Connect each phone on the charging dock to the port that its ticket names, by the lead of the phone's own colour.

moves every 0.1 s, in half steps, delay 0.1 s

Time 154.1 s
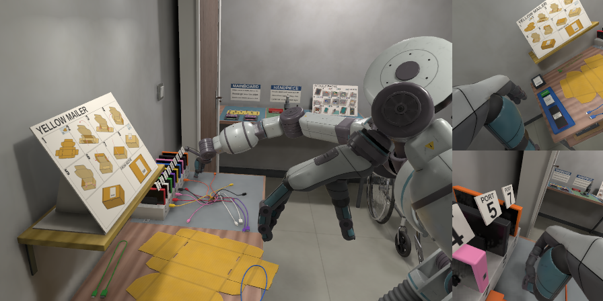C521 R463703689471596502513502599000t524552633i527569635m508555585e581609641 L539588384499600500600501493119t521514652i530370654m506370654e624606317

Rt500501499
R504494495500498500500t500497500i500501500m500500502
R507486488500494500500t500490501i499507500m500500503
R519468472500486500500t500486502i499509500
R529454457500478500500t500489500i499508500m500500503
R538442441500472500500t500494500m500500503
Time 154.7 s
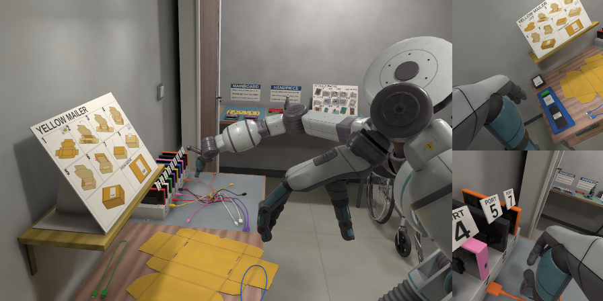C521 R465699685472596501506501600005t524541634i526577635m508555588e585607644 L538588384500600501600500492119t521514652i530370654m506370654e624606317

R543444429500468500500m500500505
R544458420498466499500
R547478415498466499500m500500502
R549494409498466499500e567488525
R548498406498464499500e561490520
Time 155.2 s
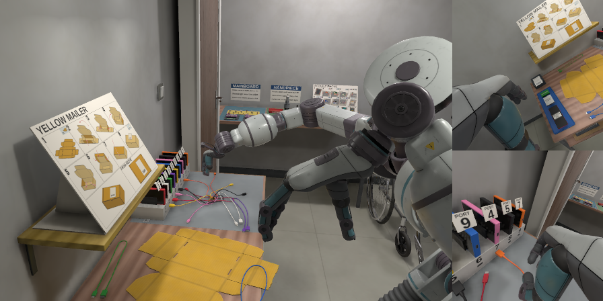C521 R477689665473596494478500598010t524537633i526579635m508554593e605601654 L539588384500600501600501493119t521514652i530370654m506370654e624606317

R548500403498464499500e558494517
R550500404498466499500e555498515
R551504403498466496500e547502511
R547498405498466499500e545500510
R548504403498464499500e539500508
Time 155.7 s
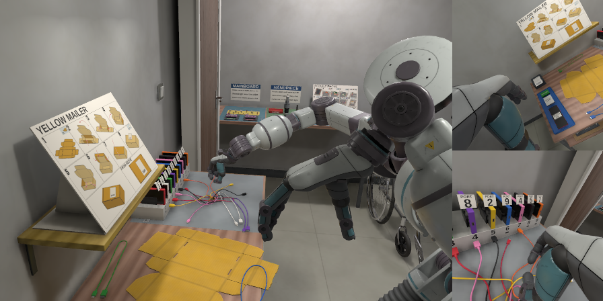C521 R490688640477596486450500587010t524537633i526579635m508554593e619600658 L539587384499600500600501493119t521514652i530370654m506370654e624606317

R550504404498464499500
R550500404498466499500
R550500404500466497500
R548502403500466497500
R547502405498466499500
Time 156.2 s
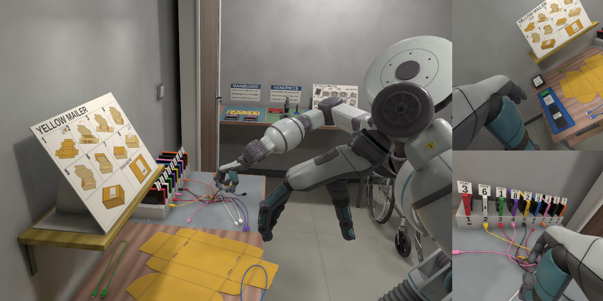C521 R503688615483597481426500568010t524537633i526579635m508554593e629600660 L539588384499600500600501493119t521514652i530370654m506370654e624606317

R547506410498466499500
R546512419498466499500
R545522429498466499500
R544526438500464500500
R543532442501464498500
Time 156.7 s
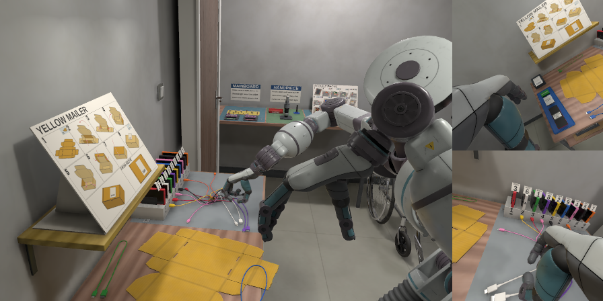C521 R515691594490597477410501543010t524537633i526579635m508554593e633601660 L539588384499600500600501493119t521514652i530370654m506370654e624606317

R542532444501466498500e500500500
R541532448498468499500
R537528453498470499500
R528524464498478499500
R517516478500486500500
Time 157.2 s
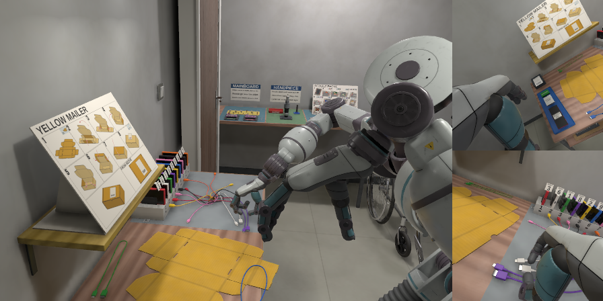C521 R525699581497597476402501517010t524537633i526579635m508554593e634602661 L539588384500600500600501492119t521514652i530370654m506370654e624606317

R507508491
hold
hold
R500500500
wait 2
R499502494
R498504486
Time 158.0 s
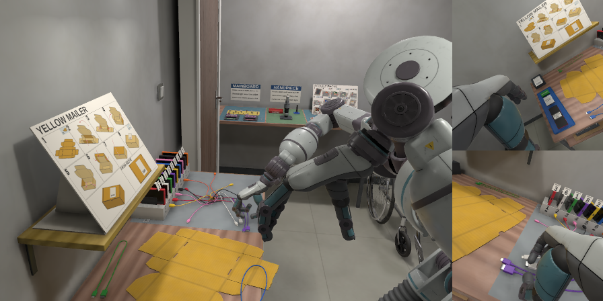C521 R528701578498597476401501511010t524537633i526579635m508554593e634603660 L539588384499600500600501493119t521514652i530370654m506370654e624606317

R498508473498500499500
R497512465
R499516466
R499518472
R501518483
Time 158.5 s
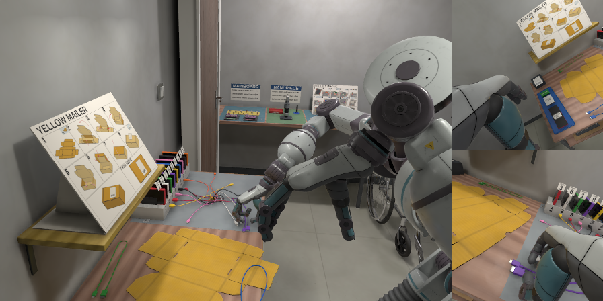C521 R527703571499597475401502511010t524537633i526579635m508554593e627604660 L539588384499600500600501493119t521514652i530370654m506370654e624606317

R503516490
R509510495
R517506498
R523502500
R523502503
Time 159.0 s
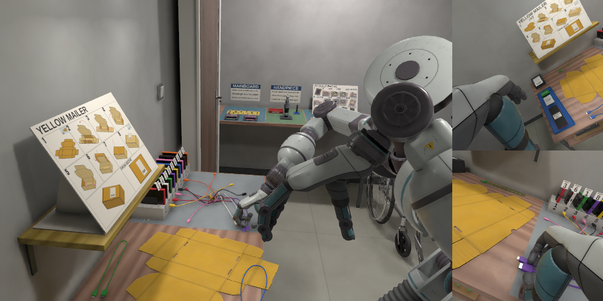C521 R529707569499597475401502511010t524537633i526579635m508554593e625606659 L539588384500600500600501493119t521514652i530370654m506370654e624606317

R521502506
R517504508
R510504513
R503506515
R499506512
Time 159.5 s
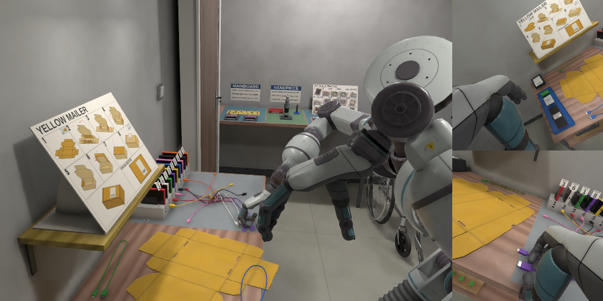C521 R534707570499597475401502511010t524537633i526579635m508554593e630605660 L539588384499600500600501493119t521514652i530370654m506370654e624606317

R498506506
hold
hold
R500506500t500501500i500498500
R500512500t500505500i501495500e488496499
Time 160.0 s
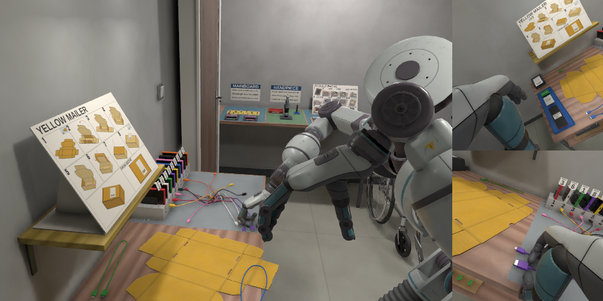C521 R534708572499597475401502511010t524537633i526579635m508554593e631605660 L539588384499600500600501493119t521514652i530370654m506370654e624606317

Rt500504500e490494500
Ri501496501
Rt499502501i500496501
R502510501i500496501
Rt500498500i499500500
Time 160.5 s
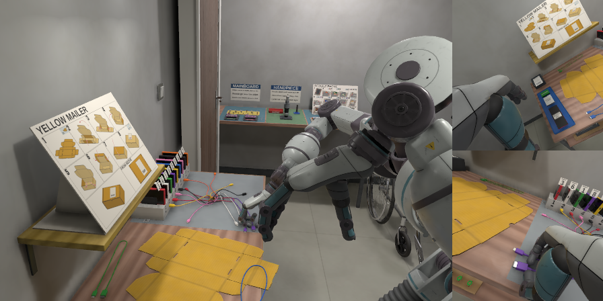C521 R533708572498597475401501511003t525541633i527574635m508554593e630604660 L539588384499600500600501493119t521514652i530370654m506370654e624606317

Rt501508497i502491496m500500498
Rt502517492i503483491m500499496
Rt503523488i505478487
Rt503520490i504482489m500500496
Rt502519490m500500496
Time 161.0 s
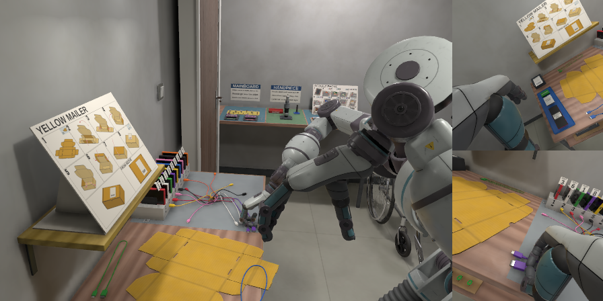C521 R533709572499597475401501511000t525548630i528566632m509554590e630605660 L539588384499600500600501493119t521514652i530370654m506370654e624606317

Rt502519490i504482489m500500496
R500504500t502520489i504480488m500500496
R500494500t503520488m500500496
R501482498t503521488i505479487m500500496
R501472498i504480487m500500496
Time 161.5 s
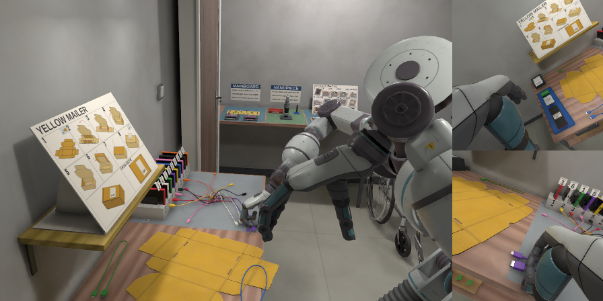C521 R533708572499597475401501512000t525549632i528565634m509554583e630604660 L539588384499600500600501493119t521514652i530370654m506370654e624606317

R500470500t502518490i504483489m500500496
R500480500t502515493i503486492m500501497
Rt501511495i502489494m500501498
R500500500m500502499
Rm500501500
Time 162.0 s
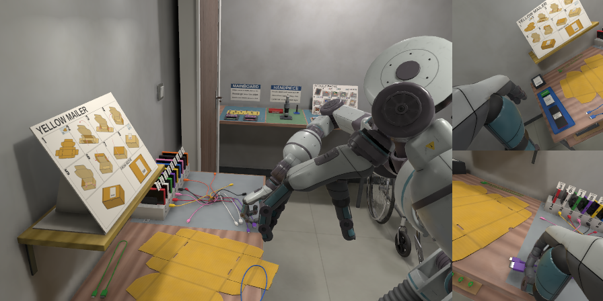C521 R534703572499597475401502511000t526549633i529565635m509555578e633603660 L539587384499600500600501493119t521514652i530370654m506370654e624606317

hold
Rt499512494m500500501
R495494503500502500500
R485488506500506500500
R466472511500514500500
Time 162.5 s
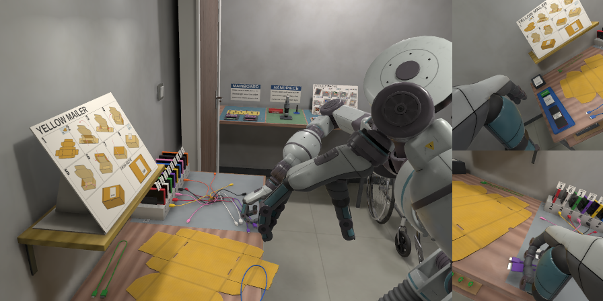C521 R533703572499597475401502512000t528549633i532564635m509556578e633603660 L539588384499600500600501493119t521514652i530370654m506370654e624606317

R448458518498522499500
R431450530498528499500i498489493
R426450539500530500500
R423454549500530500500
R424458555500530500500t501515492i502486491
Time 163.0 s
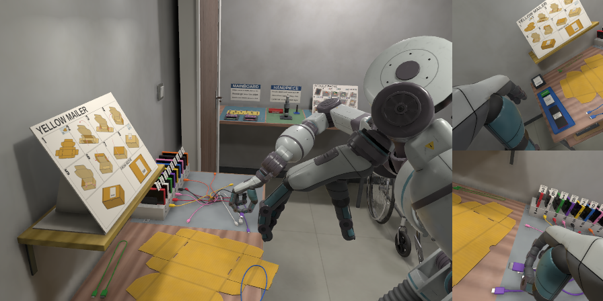C521 R519693578494597475405502531000t525549634i529565636m509556578e627602660 L539588384499600500600501493119t521514652i530370654m506370654e624606317

R423462559500530500500e462482493
R425464560502530501500
R427466565502530501500
R434472565502528501500
R445476577502528501500
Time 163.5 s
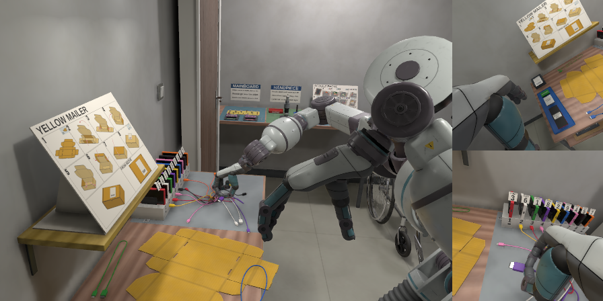C521 R499683594488597477417503555000t525549634i528565636m509556578e618598658 L539588384499600500600501493119t521514652i530370654m506370654e624606317

R459484588502530501500
R469490598500530503500
R474494599499530502500t501514492e500496500
R475494600500530500500t502516490i503484489e500496500
R474494599502530501500t501514492i502487491e496496499
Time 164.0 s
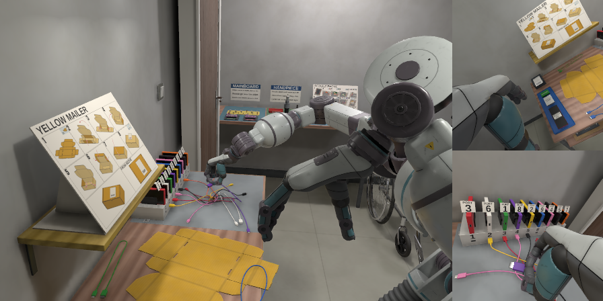C521 R488679617482596480434503575000t525549634i528565636m509556578e617598658 L539588384499600500600501492119t521514652i530370654m506370654e624606317

R477500601502528501500t502516491i503484490e490498497
R478510600502528501500t502518489i503482488e490502497
R484520599502530501500e485504496
R485530597502530501500
R488534597502530501500t503521487i505480486
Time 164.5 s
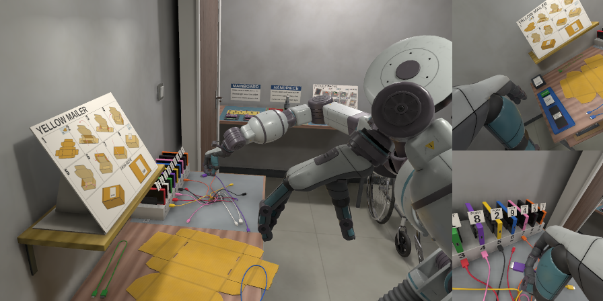C521 R482680643477596486456503590000t525549634i528565636m509556578e614597657 L539587384499600500600501493119t521514652i530370654m506370654e624606317

R486534596502530501500t503523485i505478484
R486538596502530501500t504525483i506476482
R480538594502530501500
R473542590502530501500e445512480
R463546586502530501500e433514473
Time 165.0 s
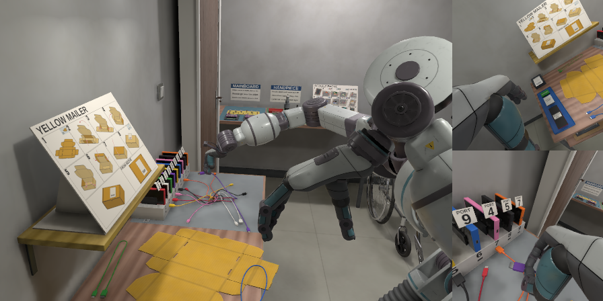C521 R477689668473596492481503598000t525549634i528565636m509556578e607601655 L539587384499600500600501493119t521514652i530370654m506370654e624606317

R455546577502528501500e420520466
R452546561503528500500
R450538542503526502500
R456534524503522502500
R469524511503514500500
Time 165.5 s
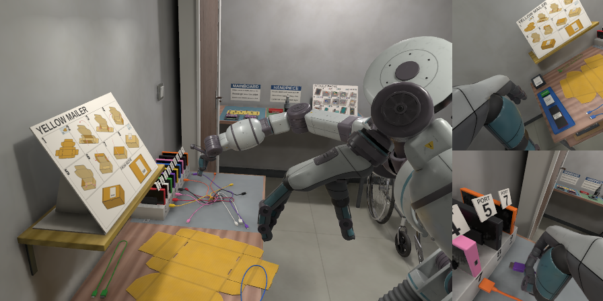C521 R468699686472596498504503600000t525549634i528565636m509556578e588607645 L539587384499600500600501493119t521514652i530370654m506370654e624606317

R482512504503508500500
R493506499t504524484i505478483
Rt503520487i504481486m500500499
Rt502517490i503484489m500501498
Rt501513493i502487492
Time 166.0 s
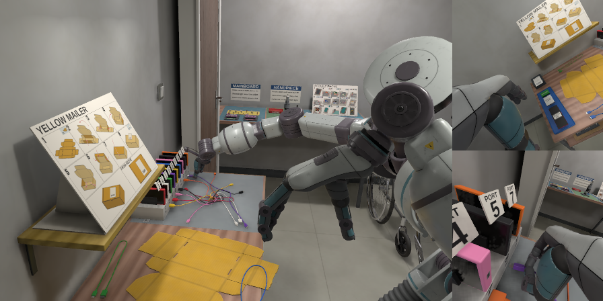C521 R462704688471596502513502599000t525549634i528565636m509556578e580610640 L539588384499600500600501492119t521514652i530370654m506370654e624606317

Ri502488492
Rm500499501
hold
Rm500499502
hold
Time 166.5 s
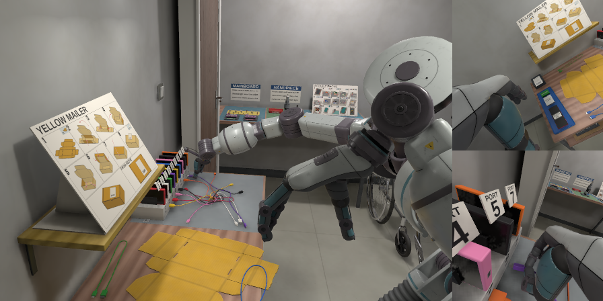C521 R462704688471596502513502599000t525549634i528565636m509556577e580610640 L539588384499600500600501493119t521514652i530370654m506370654e624606317

hold
hold
hold
hold
hold
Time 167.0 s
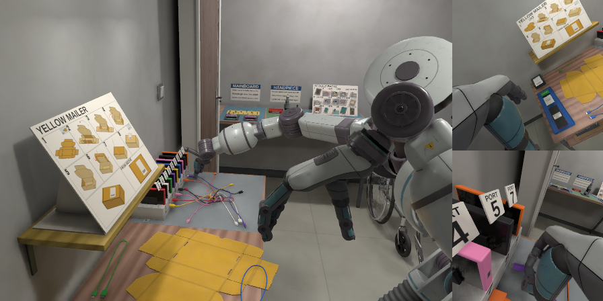C521 R462704688471596502513502599000t525549634i528565636m509556578e580610640 L539588384499600500600501493119t521514652i530370654m506370654e624606317

hold
hold
hold
hold
hold
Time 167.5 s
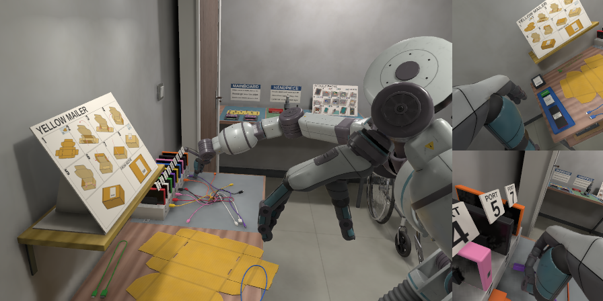C521 R462704688471596502513502599000t525549634i528565636m509556578e580610640 L539588384499600500600501493119t521514652i530370654m506370654e624606317

hold
hold
hold
hold
hold
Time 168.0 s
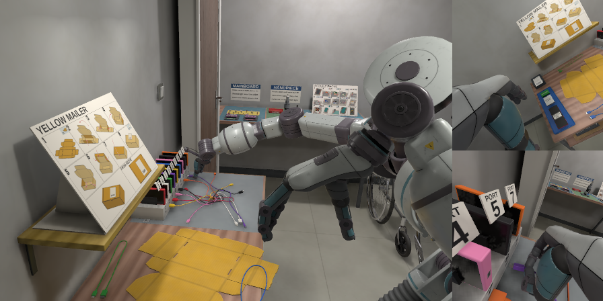C521 R462704688471596502513502599000t525549634i528565636m509556578e580610640 L539588384499600500600501493119t521514652i530370654m506370654e624606317

hold
Rt501511494i502489493
Rt501508496i502491495
R502500501494500501500t500506497i501493496
R503500500490500503500t500505497i500495496
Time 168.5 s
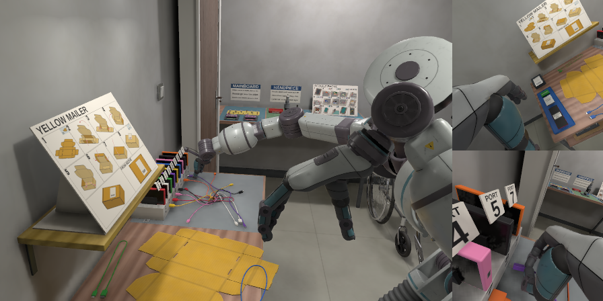C521 R462704688471596502513502599000t525549634i529565636m509556578e580610640 L539588384499600500600501493119t521514652i530370654m506370654e624606317

R506500502483500502500t499504498i499496497m500500501
R507500501478498503500t500503498m500500503
R506500502480498502500i501496498m500499504
R506500502486500502500m500499504
Rm500499503
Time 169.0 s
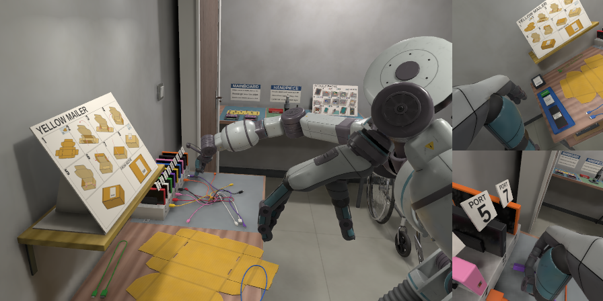C521 R463704688470595490512515598000t525549634i528565636m509555580e583610642 L539588384499600500600501492119t521514652i530370654m506370654e624606317

R500500500497500500500m500500502
Rm500500502
Ri500497498m500500503
Rt499502499
Rt500502499m500500502
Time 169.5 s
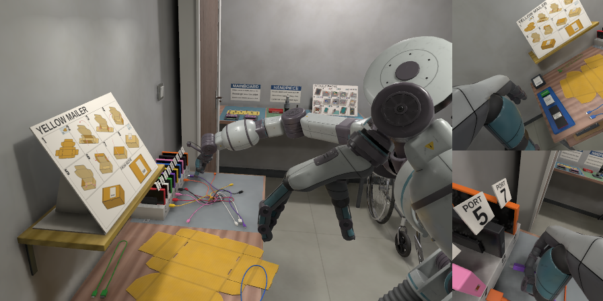C521 R463704688469594485512519597000t525548634i528565636m509554586e583610642 L539588384499600500600501493119t521514652i530370654m506370654e624606317

Rm500500502
Rm500500502
Rm500500502
hold
hold
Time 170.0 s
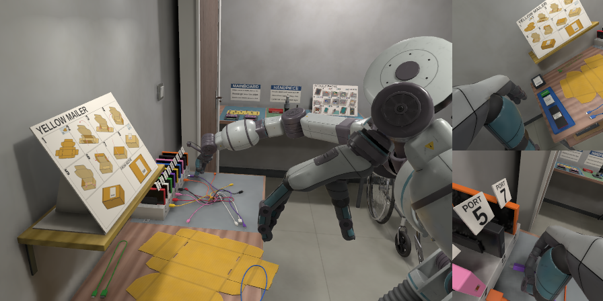C521 R463704688469594485512519597000t525548634i528565636m509554589e583610642 L539588384499600500600501493119t521514652i530370654m506370654e624606317

hold
hold
Rm500500501
hold
hold
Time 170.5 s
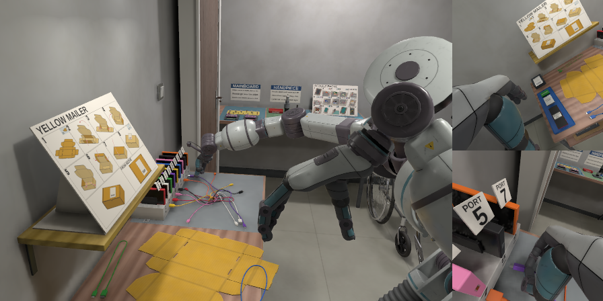C521 R463704688469594485512519597000t525548634i528565636m509554589e583610642 L539588384499600500600501493119t521514652i530370654m506370654e624606317

hold
hold
hold
hold
hold
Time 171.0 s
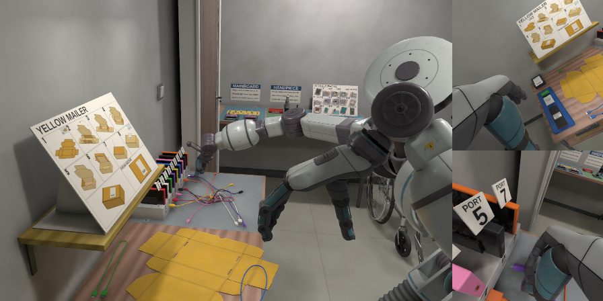C521 R463704688469594485512519597000t525548634i528565636m509554590e583610642 L539588384499600500600501493119t521514652i530370654m506370654e624606317

hold
hold
hold
hold
hold
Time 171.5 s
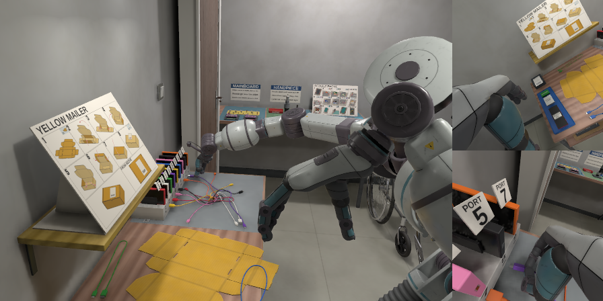C521 R463704688469594485512519597000t525548634i528565636m509554590e583610642 L539588384499600500600501493119t521514652i530370654m506370654e624606317

hold
hold
hold
R508498503501502498500t500503498
R515496507502504497500t500507497i501493496m500500499
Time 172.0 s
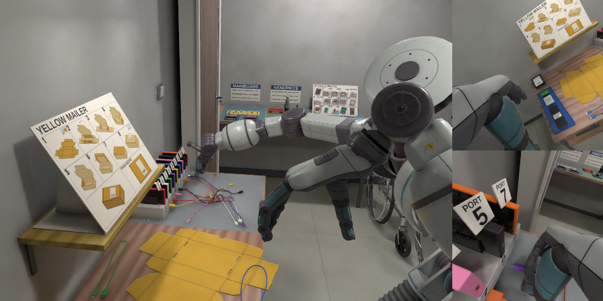C521 R463704688469594485512519597000t525548634i528565636m509554590e583610642 L539588384499600500600501493119t521514652i530370654m506370654e624606317

R534496511503510492500t501511495i502490494m500500497
R550500511504516488500t502513493i503487492m500500496
R547508509507520485500m500500496
R532514505508522483500t502515491i503485490m500500496
R509518502508522483500t502518490i504483489m500500496
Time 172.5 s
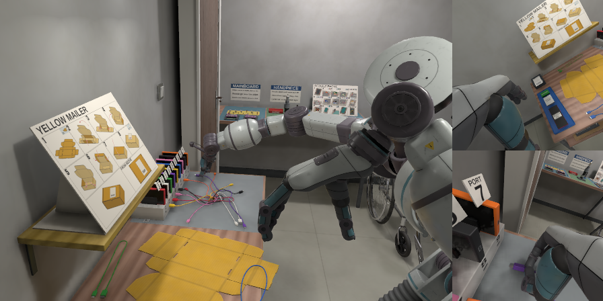C521 R472704691475596492524514596000t525549634i528565636m509554586e586609644 L539587384499600500600501492119t521514652i530370654m506370654e624606317

R496518502510520485500t503520488i505481487m500500496
R490514500506514489500t503522486i505479485m500500497
R496508499503508492500t503523485i505478484
R500502500t502515490i503486489m500500502
Rt500499496i500502496m500500508
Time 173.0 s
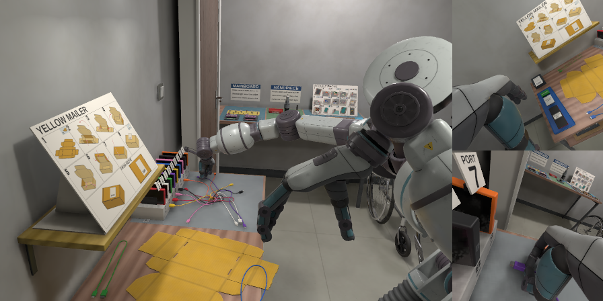C521 R473707691484599500538506592000t525550634i528565636m509554581e576612637 L538588384500600500600500493119t521514652i530370654m506370654e624606317

Rt499488500i498514499m500499509
Rt499486502i497515500m500501508
Rt499488502i498512502m500500503
Rt500496500i499504501m500501503
hold
